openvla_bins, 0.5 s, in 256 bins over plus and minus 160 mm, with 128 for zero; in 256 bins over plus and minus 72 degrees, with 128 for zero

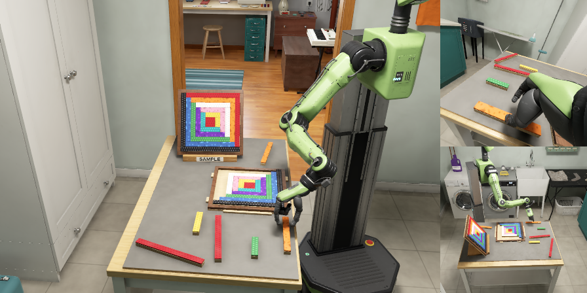R 220 253 1392, -9 99 14, -99 -10 7, 18, tips 15 24 124, 15 70 126, 7 44 74, -10 40 66. Base. Camera 946, 0 -88 -47

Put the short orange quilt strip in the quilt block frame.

131 154 139 128 130 124 49 128 128 128 128 128 128 128 128 128 128 128 128 128 128 128
